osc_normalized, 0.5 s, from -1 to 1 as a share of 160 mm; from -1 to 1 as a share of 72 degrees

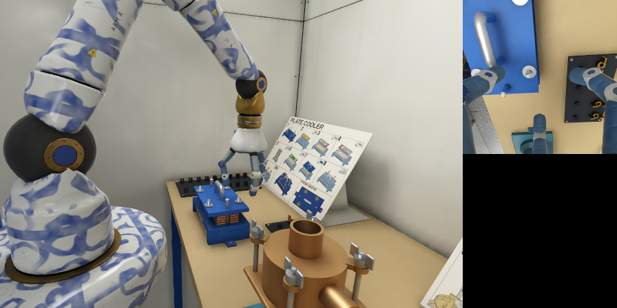R 464 42 986, 0 0 -100, 65 -76 0, 82, tips 0 -54 147, 42 24 147, -39 22 147. Base. Camera 53 -462 1232, 56 79 -25, 82 -57 2

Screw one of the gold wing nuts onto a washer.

[0.351, -0.135, -0.178, 0.002, 0.001, 0.181, 0.41, 0.000, 0.103, 0.000, -0.101, -0.055, 0.001, 0.094, -0.048, 0.001, 0.000, 0.000, 0.000]
